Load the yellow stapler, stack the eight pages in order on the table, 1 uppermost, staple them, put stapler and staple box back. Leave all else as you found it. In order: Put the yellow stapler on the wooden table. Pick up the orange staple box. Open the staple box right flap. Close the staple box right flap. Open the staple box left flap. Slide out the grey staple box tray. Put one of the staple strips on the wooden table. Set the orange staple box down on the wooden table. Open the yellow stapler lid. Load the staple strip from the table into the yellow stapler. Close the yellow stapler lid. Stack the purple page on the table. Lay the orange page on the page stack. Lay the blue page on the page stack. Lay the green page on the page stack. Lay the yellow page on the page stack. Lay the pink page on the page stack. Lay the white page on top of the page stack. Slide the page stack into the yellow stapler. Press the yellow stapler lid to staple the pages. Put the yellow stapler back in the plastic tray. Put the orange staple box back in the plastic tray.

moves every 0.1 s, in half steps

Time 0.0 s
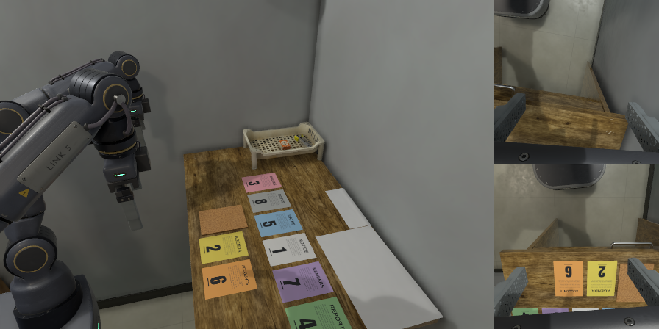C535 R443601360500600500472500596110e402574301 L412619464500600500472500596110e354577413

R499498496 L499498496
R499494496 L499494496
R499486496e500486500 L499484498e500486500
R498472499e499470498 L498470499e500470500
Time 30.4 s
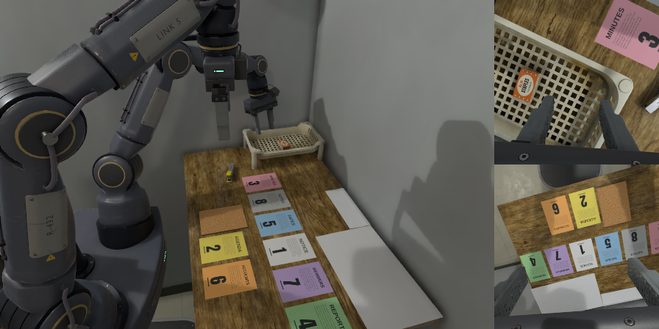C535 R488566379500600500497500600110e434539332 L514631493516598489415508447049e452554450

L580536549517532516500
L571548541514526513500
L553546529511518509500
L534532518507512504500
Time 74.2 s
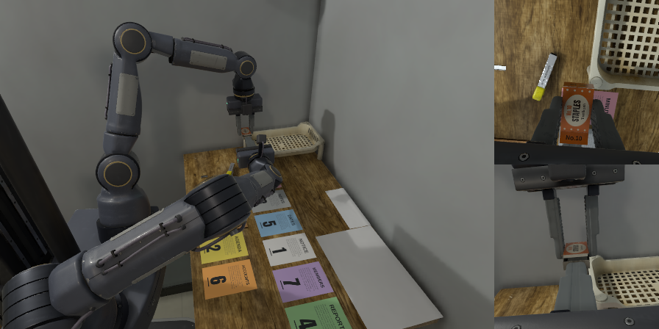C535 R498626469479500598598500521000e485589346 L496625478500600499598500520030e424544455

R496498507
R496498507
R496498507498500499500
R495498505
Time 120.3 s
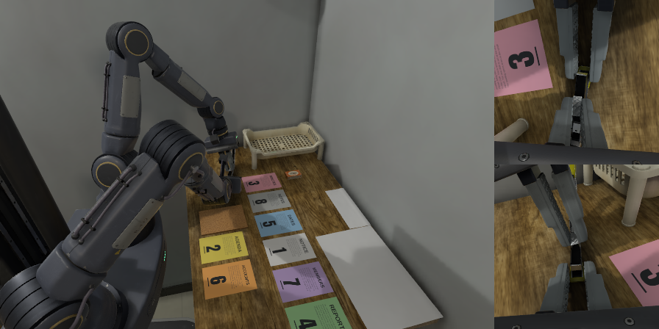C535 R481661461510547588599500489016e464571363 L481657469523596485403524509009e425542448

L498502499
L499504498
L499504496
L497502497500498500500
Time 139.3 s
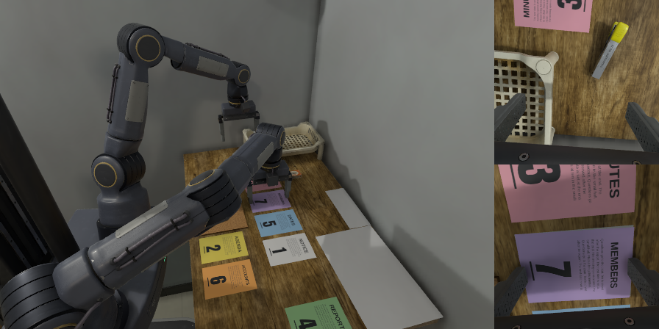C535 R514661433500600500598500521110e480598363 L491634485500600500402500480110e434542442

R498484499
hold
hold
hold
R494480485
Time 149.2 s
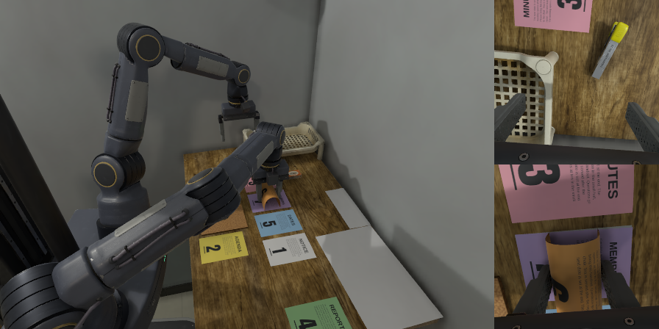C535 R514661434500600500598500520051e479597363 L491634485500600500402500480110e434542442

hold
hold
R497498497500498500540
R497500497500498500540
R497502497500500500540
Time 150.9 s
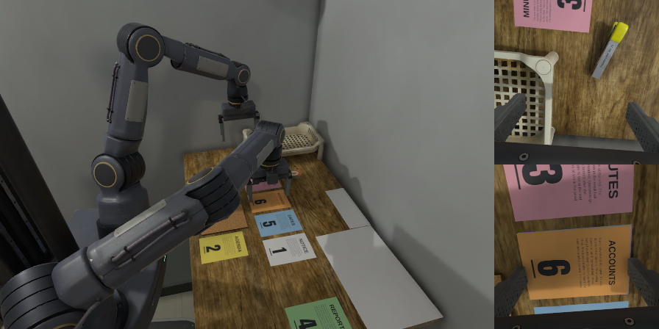C535 R514660433500600501598500521110e480596362 L491634485500600500402500480110e434542442

hold
R498498494
R501496479
R505494459
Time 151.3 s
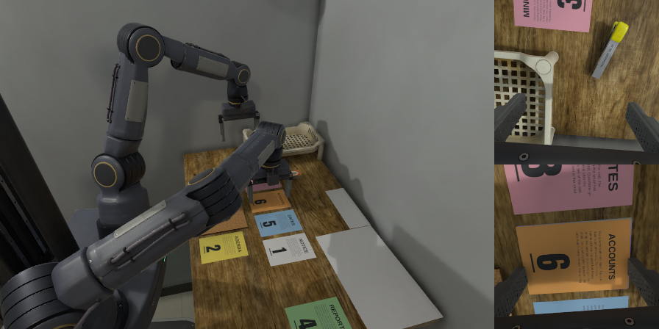C535 R514660431500600501598500521110e480595360 L491634486500600500402500480110e434542442

R510492439
R514490424500502500500
R513490420
R514492422
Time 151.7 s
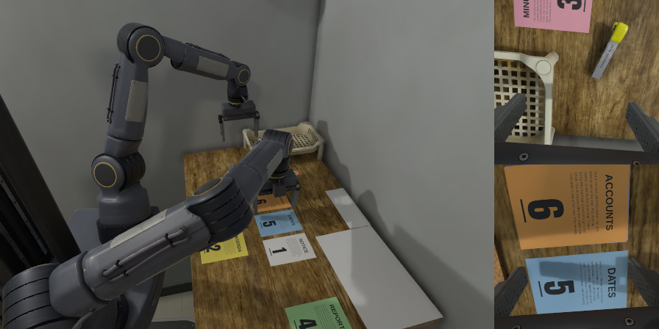C535 R517658415500600501598500520110e485590345 L491634485500600500402500480110e434542442

R509502442
R505512465
R500510485
hold
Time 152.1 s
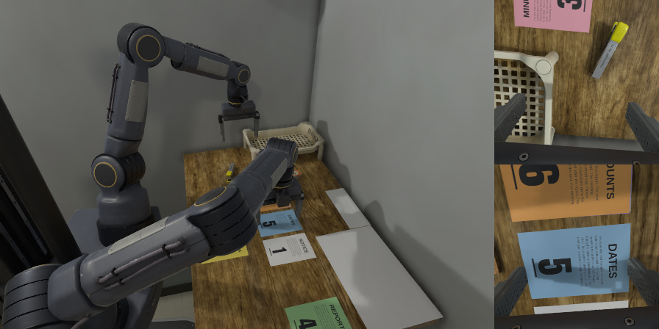C535 R519660408500600500598500520110e487589338 L491634486500600500402500480110e434542442

hold
R498506499
R498516499
R499518498
R499512498
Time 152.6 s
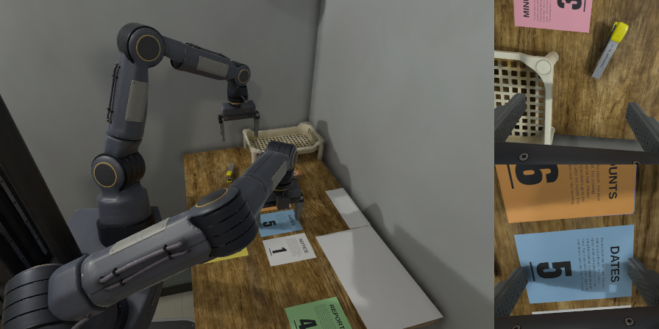C535 R519663408500600500598500520110e487590338 L491634485500600500402500480110e434542442

R498508499
R498506499
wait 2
R498508499
R498508499499500498500
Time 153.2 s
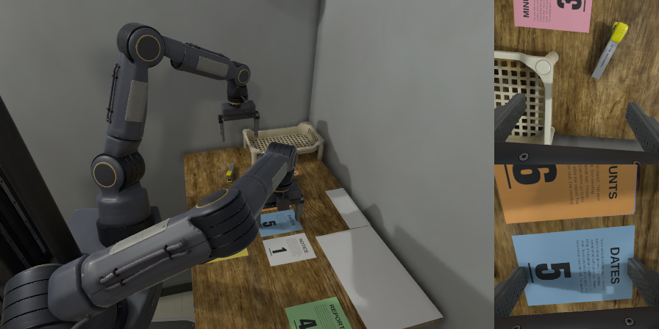C535 R519663408500600500598500520110e488590338 L491634485500600500402500480110e434542442

hold
R498510499
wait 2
R498510499500500500490
R498510499500500500490
R498510499500500500490
hold
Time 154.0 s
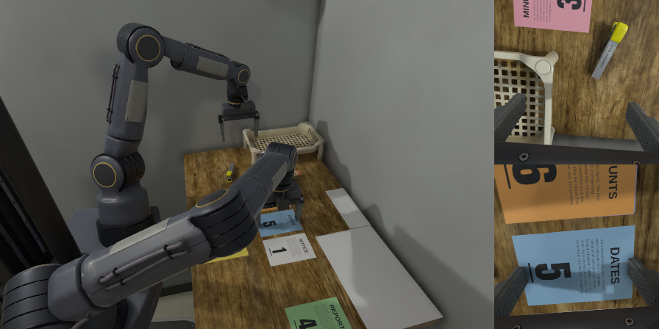C535 R519663409500600500598500520103e488590338 L491634485500600500402500480110e434542442

hold
R495510497500500500490
R495510497500500500490
R498510499500500500490
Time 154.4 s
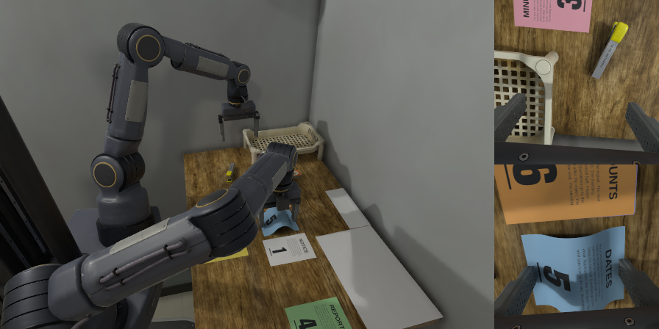C535 R519663409500600500598500520083e488590338 L491634485500600500402500480110e434542442

hold
R497510497500500500497
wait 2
R497504497
R497498497
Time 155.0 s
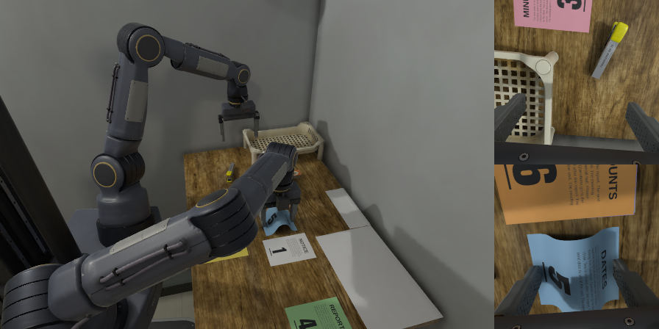C535 R519663409500600500598500520078e488590338 L491634485500600500402500480110e434542442

R498492499
R498486499499500498503
R498488499
hold
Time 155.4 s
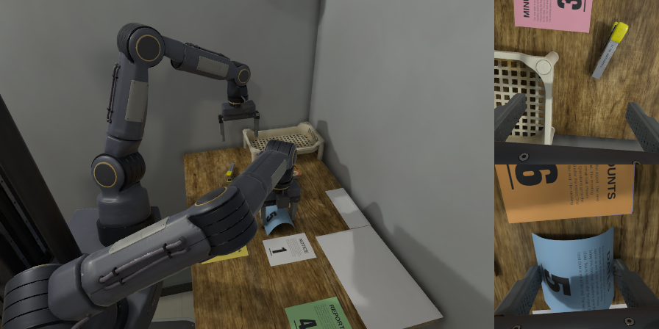C535 R519662409500600500598500520078e487589338 L491634485500600500402500480110e434542442

hold
hold
R498498499500500500497
hold
hold
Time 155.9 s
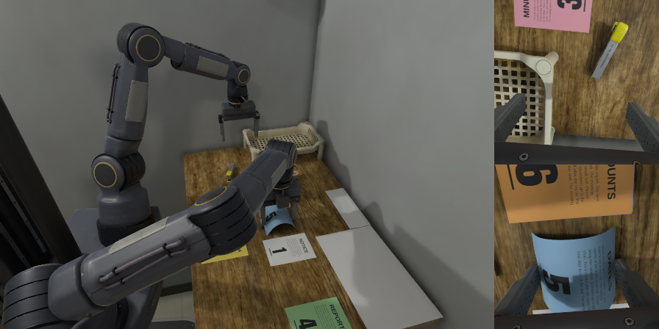C535 R519662409500600499598500520081e487589338 L491634485500600500402500480110e434542442

R497498497502500499509
hold
R499498498
hold
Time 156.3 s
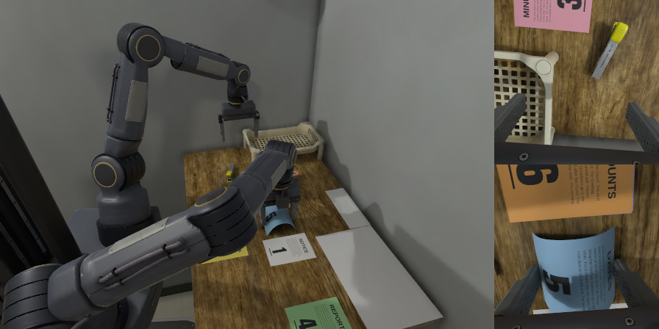C535 R519662408501600500598499520080e487589338 L491634485500600500402500480110e434542442

hold
R498498499500500500490
R497498497500500500490
R497498497500500500490
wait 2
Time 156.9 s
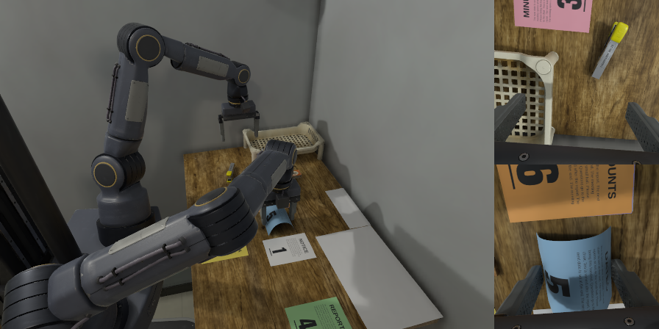C535 R519661408500600500598500520070e487589338 L491634485500600500402500480110e434542442

R499500498500500500490
R499500498500500500490
R498498499500500500490
hold
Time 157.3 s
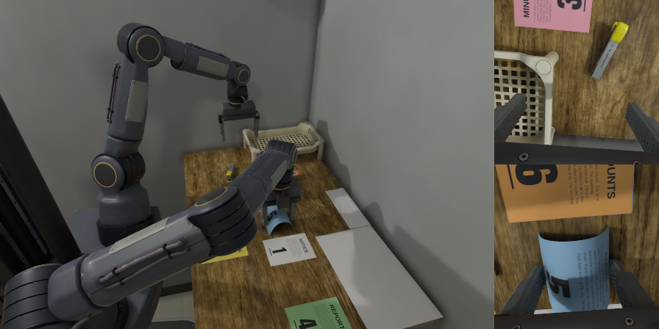C535 R519662408500600500598500520070e487589338 L491634485500600500402500480110e434542442

R498498499
R498498499500500500490
hold
hold
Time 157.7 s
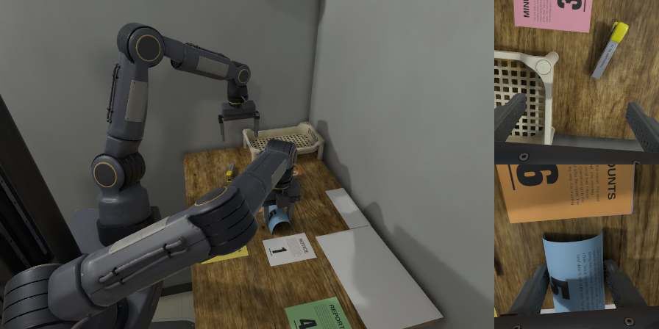C535 R519661409500600500598500520054e487589338 L491634485500600500402500480110e434542442

hold
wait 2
R499496498
R498482501
R494468510
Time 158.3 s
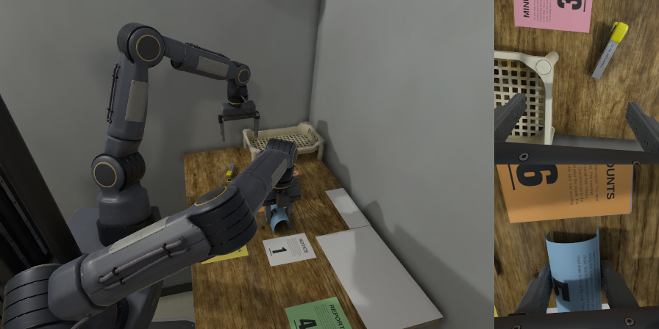C535 R519660409500600500598500520050e487589338 L491634485500600500402500480110e434542442

R490470534
R487484558
R482494578500498500500
R481498584
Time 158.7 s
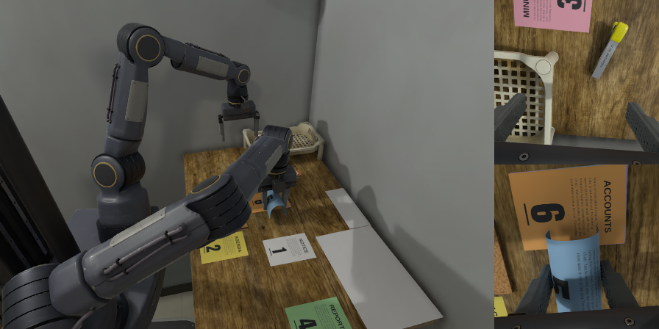C535 R517656418500600500598500520050e484590350 L491634485500600500402500480110e434542442

R482504571
R486510554
R493520529
R497526511
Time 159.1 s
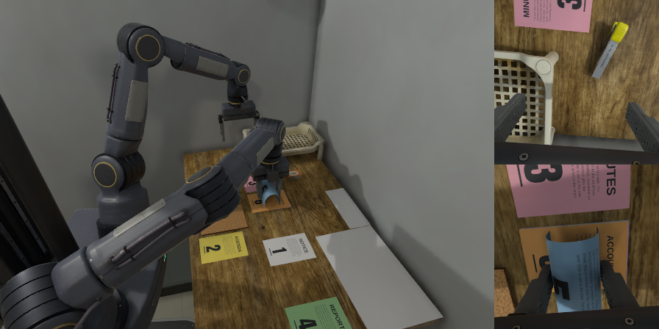C535 R514659433500600500598500521050e479596363 L491634486500600500402500480110e434542442

R498518501
hold
hold
hold
R499500496500500500540
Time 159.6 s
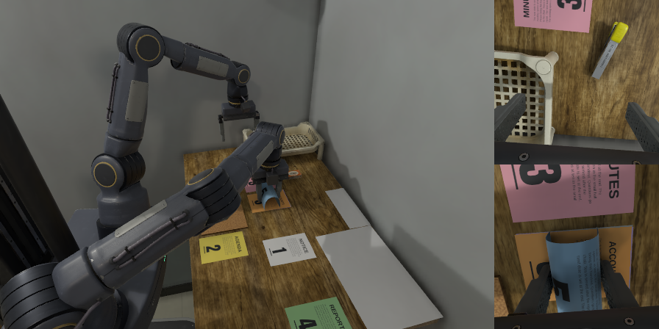C535 R514661433500600500598500521050e480597363 L491634485500600500402500480110e434542442

R499502496500500500540
R499502498500500500540
R498502499500500500540
R498502499500500500540
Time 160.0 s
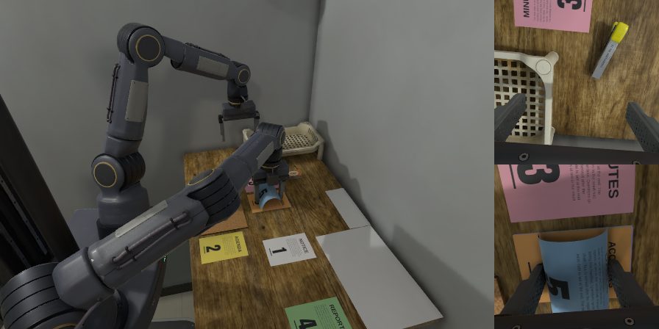C535 R514662433500600500598500521075e480598363 L491634485500600500402500480110e434542442

R497502497502500499535
hold
hold
hold
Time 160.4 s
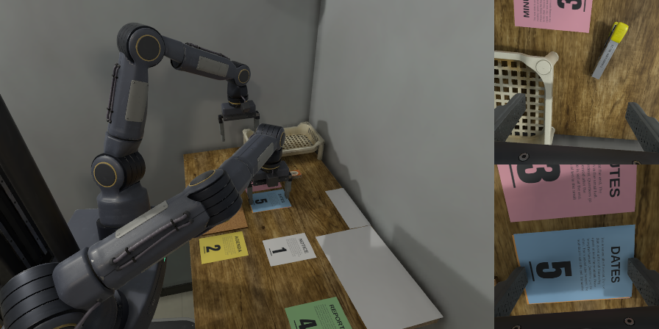C535 R514662433500600500598500521110e480597362 L491634485500600500402500480110e434542442

hold
R498490499
R498482499
R498484499
hold
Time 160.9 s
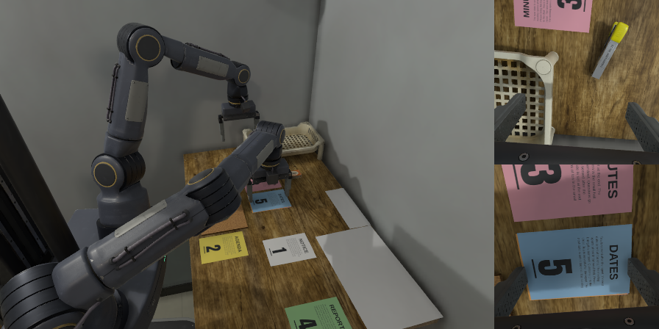C535 R514660433500600500598500521110e480597362 L491634485500600500402500480110e434542442

hold
hold
R502480483
R505462465
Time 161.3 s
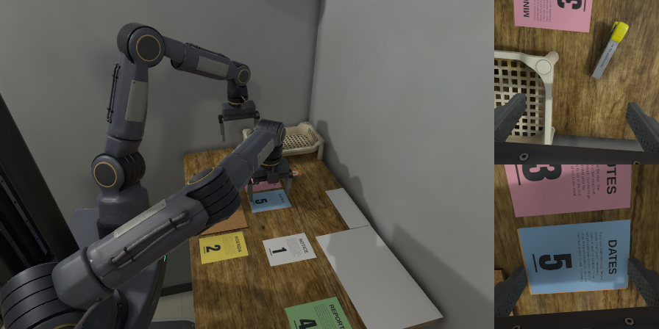C535 R514659432500600500598500521110e480595361 L491634486500600500402500480110e434542442

R511468433
R516488407
R520498391
R520498391
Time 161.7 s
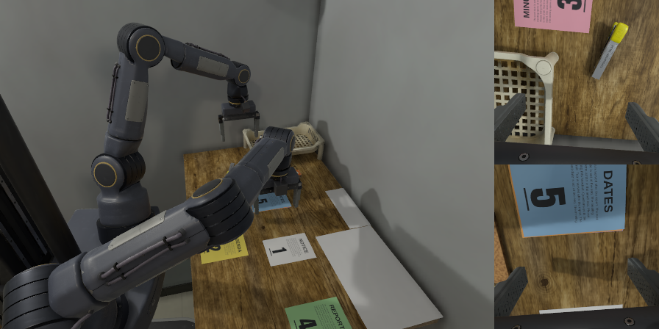C535 R518655411500600501598499521110e486588343 L491634485500600500402500480110e434542442

R519498393
R519498393
R520498389
R518498391
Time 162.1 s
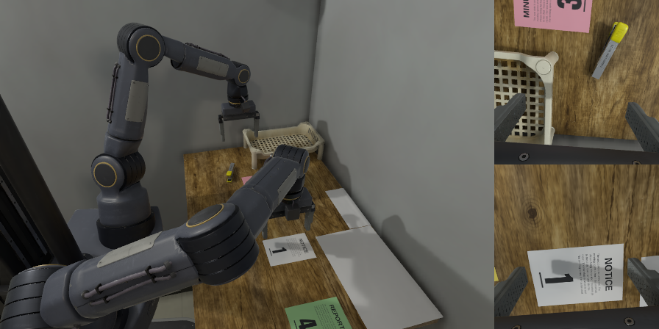C535 R523655388500600501598500521110e487584322 L491634485500600500402500480110e434542442

R519498393e487482423
R520498391
R520498391
R519500393
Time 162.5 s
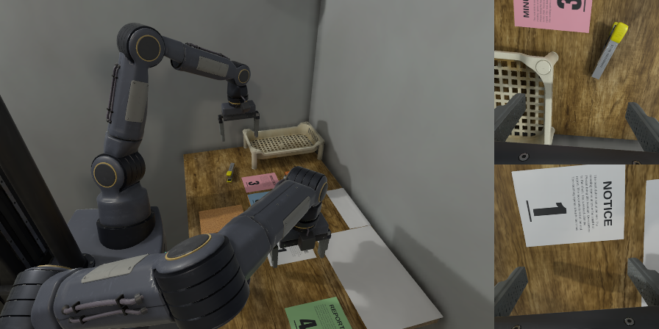C535 R528655365500600501598500521110e484580304 L491634485500600500402500480110e434542442

R520500391
R520498391
R519500393
R518504400498502501500
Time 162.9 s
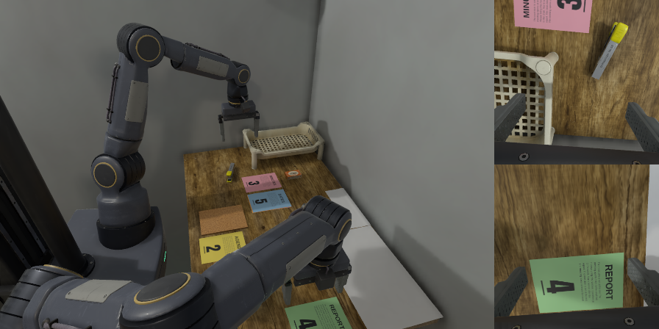C535 R533655342500600501598500521110e478579289 L491634485500600500402500480110e434542442

R512520428
R505530464
R500522485
hold
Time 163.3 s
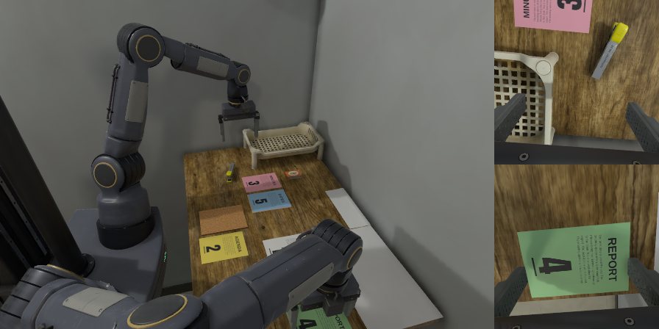C535 R534660334500600500598500520110e477581284 L491634485500600500402500480110e434542442

hold
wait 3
R498500501
R499500502
hold
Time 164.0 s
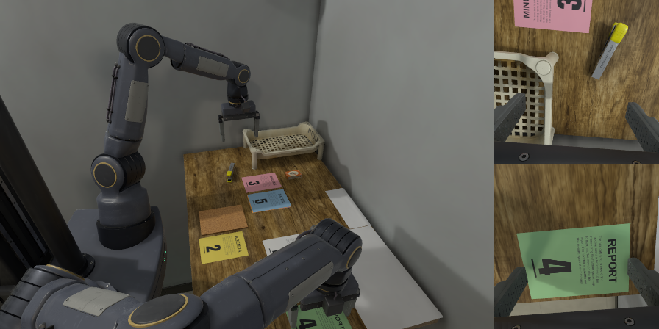C535 R534660335500600500598500520110e477582285 L491634485500600500402500480110e434542442

hold
hold
R498508499
R498516499
R498516499
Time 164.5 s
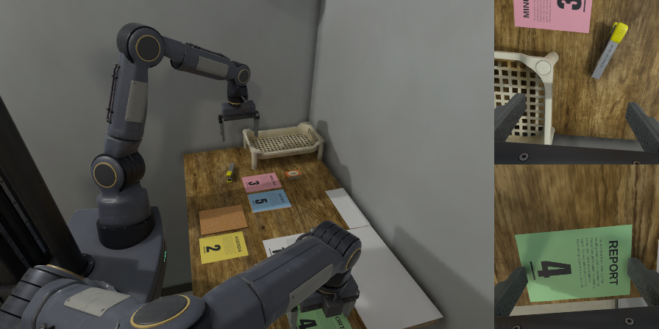C535 R534662334500600500598500520110e477582285 L491634485500600500402500480110e434542442

R498512499
R498508499
R498508499
hold
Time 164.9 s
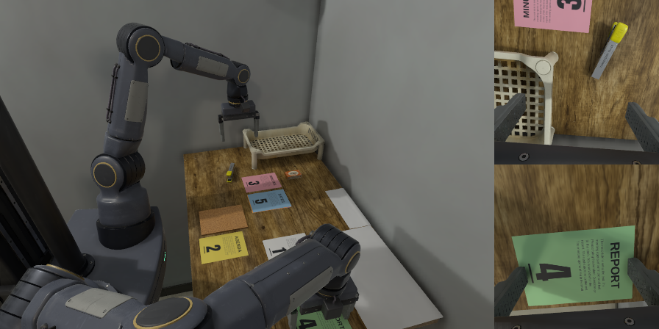C535 R534663334500600500598500520110e478583284 L491634485500600500402500480110e434542442

hold
R498508499499500498490
R498508499499500498490
R498508499502500499490
R498508499502500499490
